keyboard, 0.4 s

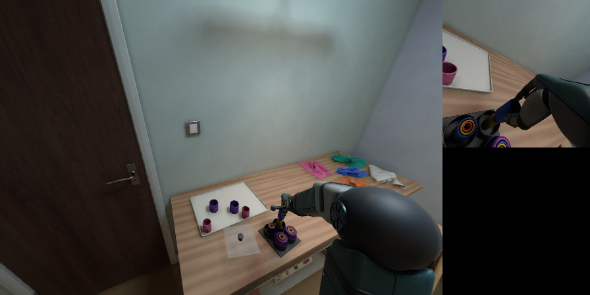R 310 611 526, 4 99 13, 28 -14 95, 17, tips 15 25 124, 15 69 125, 7 45 63. Base. Camera 1530, 0 44 90, 100 0 0

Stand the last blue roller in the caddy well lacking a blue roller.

> d1 f32 k1 x15
